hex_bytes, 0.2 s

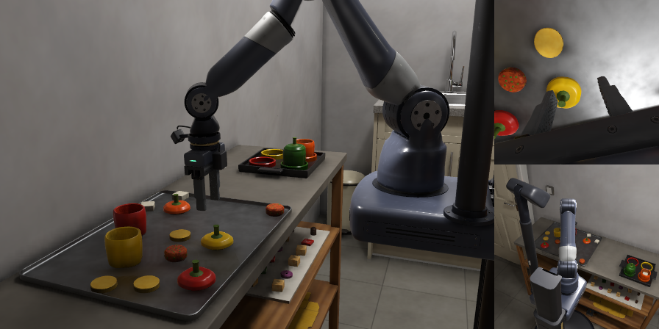R -97 369 990, 1 100 0, 37 0 93, 58. Base. Camera 461, -1 28 96, 100 3 0

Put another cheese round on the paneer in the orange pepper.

8295AC864800800800795800800800
